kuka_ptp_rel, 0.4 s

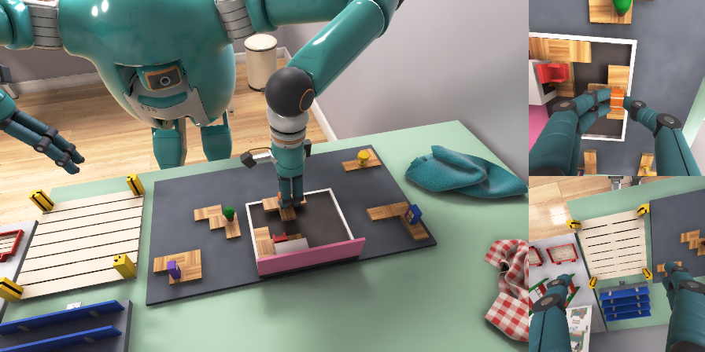R joints 131 60 -78 93 111 -98 -26, 510 -117 224, 0 0 -100, 0 100 0, 126, tips 0 -75 146, 12 74 147, -12 74 147. L joints 118 88 -93 112 -79 76 -125, 484 299 64, 2 -2 -100, -99 -14 -1, 13, tips 0 15 145, 12 -15 146, -12 -15 146. Torso joints 381. Base. Camera 867 251 542, -68 1 -74, 7 100 -4

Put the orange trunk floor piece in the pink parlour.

L: PTP_REL {A1 -1.00, A2 -0.38, A3 -0.28, A4 0.25, A5 -1.19, A6 -0.95, A7 0.56}
L: GRIP(0.0)
